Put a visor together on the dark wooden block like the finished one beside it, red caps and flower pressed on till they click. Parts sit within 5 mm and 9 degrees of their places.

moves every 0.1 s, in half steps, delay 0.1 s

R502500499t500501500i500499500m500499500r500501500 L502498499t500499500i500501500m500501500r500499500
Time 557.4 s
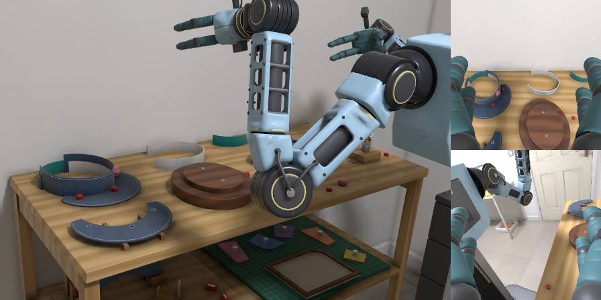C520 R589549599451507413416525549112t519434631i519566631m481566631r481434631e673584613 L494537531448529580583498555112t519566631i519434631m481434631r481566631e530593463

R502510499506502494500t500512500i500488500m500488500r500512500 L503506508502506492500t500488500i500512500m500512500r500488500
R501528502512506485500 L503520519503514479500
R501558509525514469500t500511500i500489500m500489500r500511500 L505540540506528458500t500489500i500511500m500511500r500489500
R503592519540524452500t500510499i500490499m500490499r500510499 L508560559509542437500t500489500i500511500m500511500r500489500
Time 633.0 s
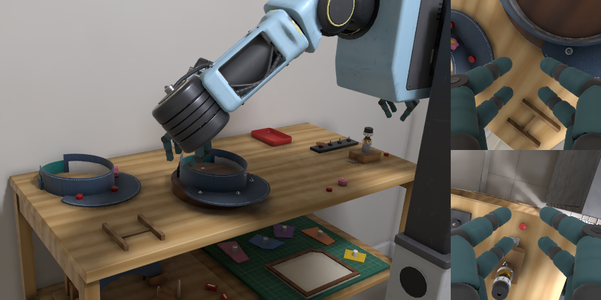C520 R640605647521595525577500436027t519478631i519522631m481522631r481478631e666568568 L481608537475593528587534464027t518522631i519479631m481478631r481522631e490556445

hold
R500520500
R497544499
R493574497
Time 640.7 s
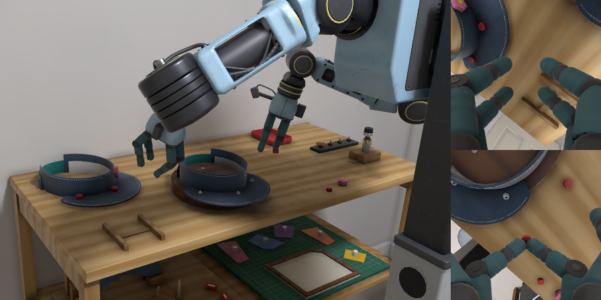C520 R531609566472596501510502600112t519411618i519570626m481508627r481492627e622575568 L466609527471593524586536463027t518522631i519479631m481478631r481522631e487545438

R448564460
R472568483
R484560494
R492542495
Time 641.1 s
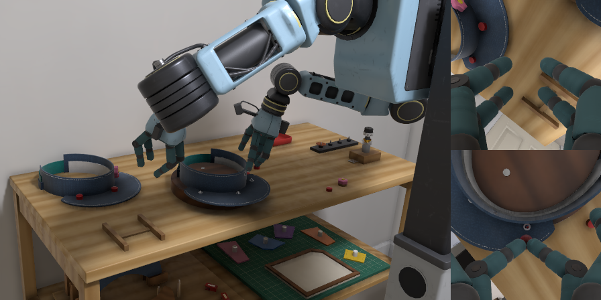C520 R522618560468595498493500600112t519411618i519570626m481508627r481492627e616574565 L466609527471593524586536463027t518522631i519479631m481478631r481522631e487545438

R496522498501498502500
hold
hold
R503500501
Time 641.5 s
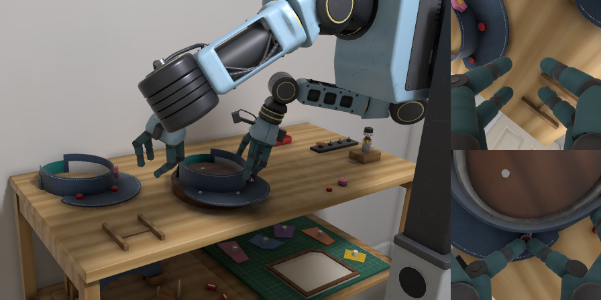C520 R521622560468595498492499600112t519411618i519570626m481508627r481492627e615575564 L466609527471593524586536463027t518522631i519479631m481478631r481522631e487545438

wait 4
L504498499
hold
hold
R503498501 L503498501
R501498502
R496498505
R492502505
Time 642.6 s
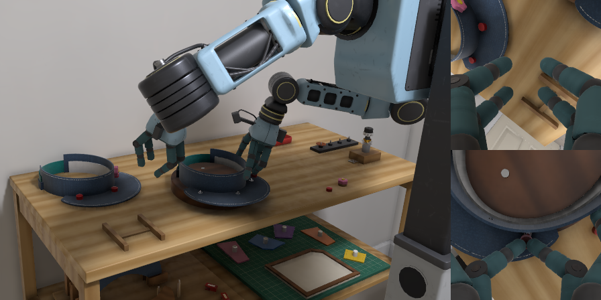C520 R521622560468595498492499600112t519411618i519570626m481508627r481492627e615575564 L466609527471593524586536463027t518522631i519479631m481478631r481522631e487545438

R493506504
R498510501
R502514499
R502512499
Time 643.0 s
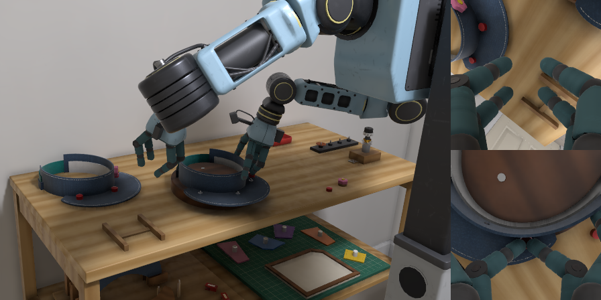C520 R519623561468595498492499600112t519411618i519570626m481508627r481492627e614574564 L466609527471593524586536463027t518522631i519479631m481478631r481522631e487545438

hold
hold
R503502501
hold
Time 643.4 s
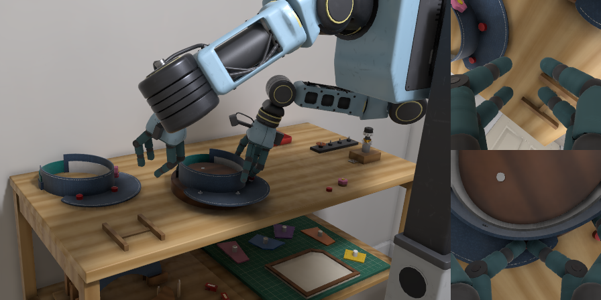C520 R519624560468595498492499600112t519411618i519571626m481508627r481492627e614574564 L466609527471593524586536463027t518522631i519479631m481478631r481522631e487545438

hold
R503504501
R503508501
R503510501
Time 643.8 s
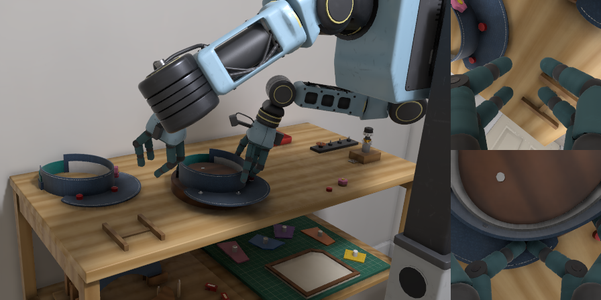C520 R519624561468595498492499600112t519411618i519571626m481508627r481492627e614574564 L466609527471593524586536463027t518522631i519479631m481478631r481522631e487546438

R504510499
R504514499
R503516501
R503518501
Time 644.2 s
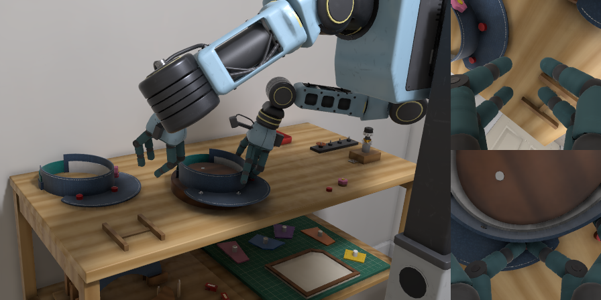C520 R519625561468595498492499600112t519411618i519571626m481508627r481492626e614574564 L466609527471593524586536463027t518522631i519479631m481478631r481522631e487546438

R503520501i500505499
R503520501
R503522501i500505499
R503524501498500501500i500506498
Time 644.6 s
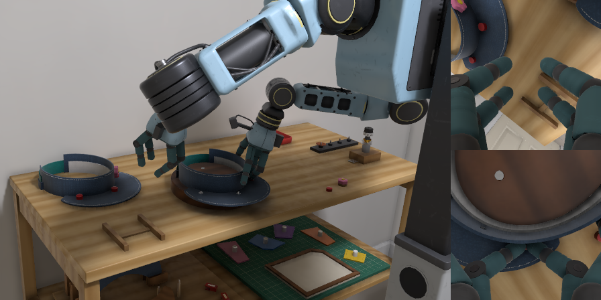C520 R519626560468595498492499600112t519411618i519575625m481508626r481492626e614574563 L467608526471593524586537463027t518522631i519479631m481478631r481522631e487546438

R503524501i500506497
R503524501i500506497
R503526501
R503528501
R503530501
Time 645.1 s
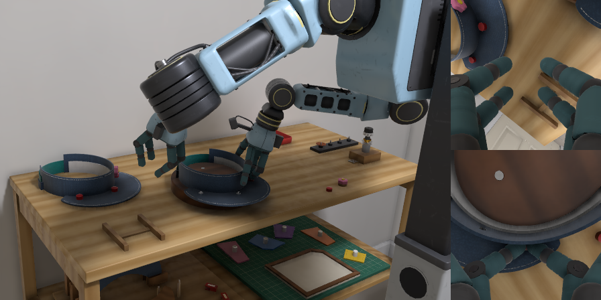C520 R519626560468595498492499600112t519411618i519582622m481509625r481492625e613574563 L467608526471593524585537463027t518522631i519479631m481478631r481522631e487546438

R503532501
R499502503500500500500
R501500502
R501502502498500501500
R503502501
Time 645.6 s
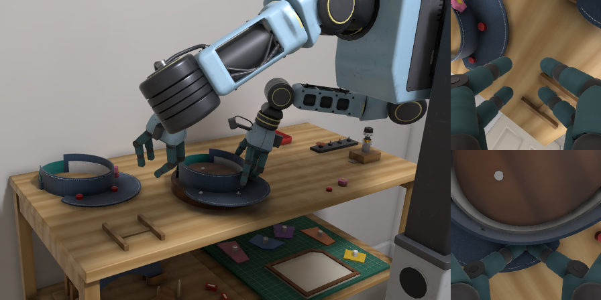C520 R519626561469595498492499600112t519411618i519582622m481508626r481491625e613574563 L466609527471593524586536463027t518522631i519479631m481478631r481522631e487546438

hold
Ri500505497
hold
R506502498
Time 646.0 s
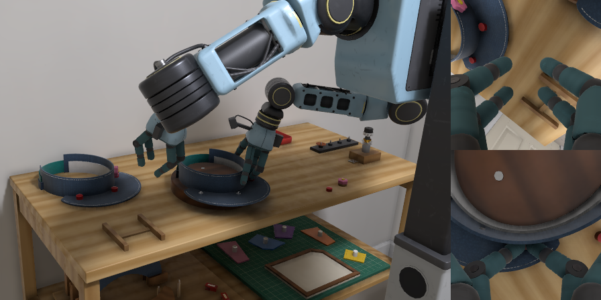C520 R519626561468595498492500600112t519411618i519584621m481508626r481491626e613575563 L466609527471593524586536463027t518522631i519479631m481478631r481522631e487546438

R507500496i500503498
hold
Rm500484492
hold
